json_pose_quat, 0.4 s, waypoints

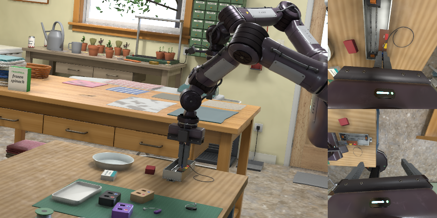R 469 -188 1148, 0 0 -100, 0 -100 0, 110. L 517 30 945, 1 0 -100, -99 13 -1, 3. Camera 332 1728 1420, 15 -97 -18, -98 -17 10
{"right": {"position": [0.469, -0.188, 1.148], "rotation": [0.000, -1.000, 0.000, 0.001], "gripper": 0.110}, "left": {"position": [0.517, 0.030, 0.945], "rotation": [0.002, -0.658, 0.753, -0.002], "gripper": 0.003}}

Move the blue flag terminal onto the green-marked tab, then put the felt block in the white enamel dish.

{"right": {"position": [0.470, -0.188, 1.148]}, "left": {"position": [0.516, 0.034, 0.935], "rotation": [0.002, -0.657, 0.754, -0.001], "gripper": 0.000}}
